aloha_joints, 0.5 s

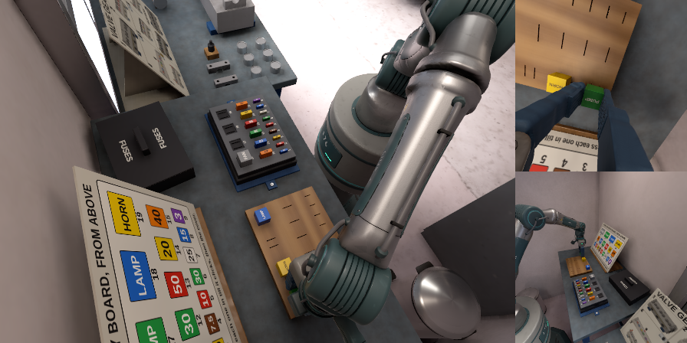R joints -46 36 81 0 63 39, 462 453 914, 0 0 -100, -14 99 0, 27. Torso joints 64. Camera 602 475 1524, -19 -45 -88, -96 26 7
[-0.809, 0.622, 1.414, 0.001, 1.099, 0.672, 0.30, 0.064]

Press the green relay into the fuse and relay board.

[-0.737, 0.492, 1.478, 0.002, 1.166, 0.599, 0.18, 0.064]
